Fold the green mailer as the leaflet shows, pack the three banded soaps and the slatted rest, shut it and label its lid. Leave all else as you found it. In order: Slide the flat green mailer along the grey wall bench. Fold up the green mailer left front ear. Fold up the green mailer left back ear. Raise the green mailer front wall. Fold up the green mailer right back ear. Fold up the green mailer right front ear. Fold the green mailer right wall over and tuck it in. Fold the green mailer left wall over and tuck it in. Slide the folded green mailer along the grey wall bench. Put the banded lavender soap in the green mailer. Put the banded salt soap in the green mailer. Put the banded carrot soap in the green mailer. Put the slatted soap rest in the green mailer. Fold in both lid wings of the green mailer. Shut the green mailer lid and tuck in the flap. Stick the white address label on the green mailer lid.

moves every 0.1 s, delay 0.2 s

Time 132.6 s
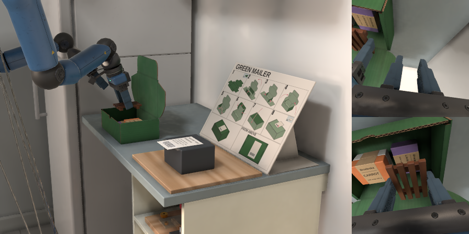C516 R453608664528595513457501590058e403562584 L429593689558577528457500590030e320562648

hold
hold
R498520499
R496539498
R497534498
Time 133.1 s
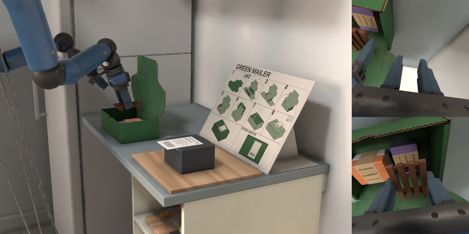C516 R453608664528595514457500590058e403562584 L429593688558577528457500590030e320562648

R499520499500499500510
R500509499500499500509
hold
hold
hold
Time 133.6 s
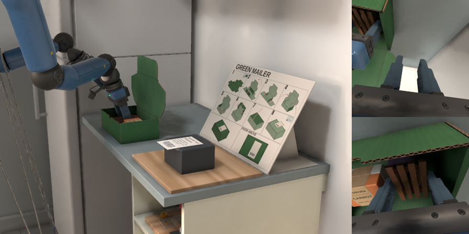C516 R452622663528595513456500590068e403562583 L429593688558577528457500590030e320562648

hold
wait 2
R499477500
R500457499500500501491
R503457494499500502500
R506466487498500503500
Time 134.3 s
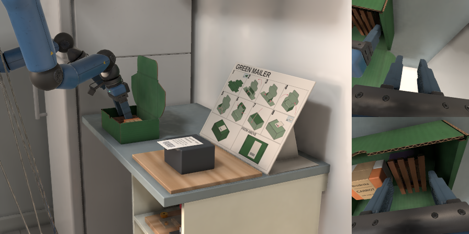C516 R452615663528595513456500590067e403562582 L429593688558577528457500590030e320562648

R512472475498500504500
R520476462498501504500
R525482449498501504491
R527489445498500504500
R517495464498500503491
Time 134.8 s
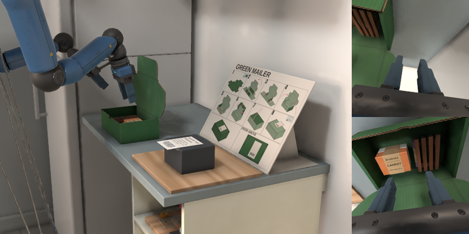C516 R459598649522597511457500590052e404563580 L429593689558577528457500590030e320562648

hold
R500500500499500499496
hold
R500500501500500500500 B499500500
B490500500
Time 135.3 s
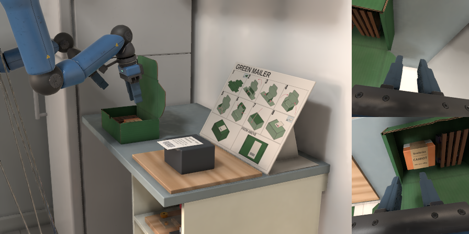C516 R465596637519598509456500590036e405564574 L429593688558577528457500590030e320562648

B476500500
B463500500
B458500501
B463500501
B478500500
